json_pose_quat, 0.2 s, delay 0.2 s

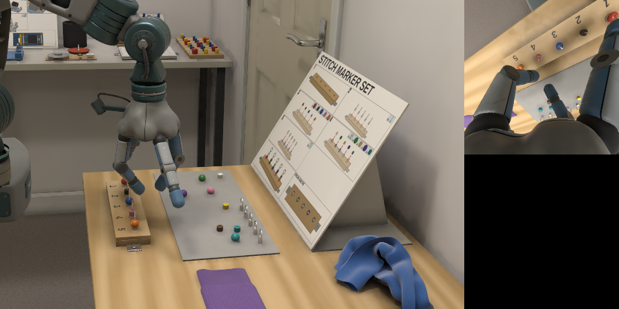R 388 -266 86, 1 0 -100, 97 24 1, 20, tips 0 -19 157, 122 0 140, 0 19 158, -122 0 140. Base. Camera 204 -1452 580, 26 90 -34, 97 -26 4
{"arm": {"position": [0.388, -0.266, 0.086], "rotation": [0.005, 0.617, 0.787, 0.001], "gripper": 0.020, "thumb": [0.000, -0.019, 0.157], "index": [0.122, 0.000, 0.140], "middle": [0.000, 0.019, 0.158], "ring": [-0.122, 0.000, 0.140]}, "base": [0.000, 0.000, 0.000]}

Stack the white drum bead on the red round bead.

{"arm": {"position": [0.450, -0.196, 0.088], "rotation": [0.001, 0.673, 0.739, 0.003], "gripper": 0.021, "index": [0.124, 0.000, 0.138], "ring": [-0.124, 0.000, 0.138]}}
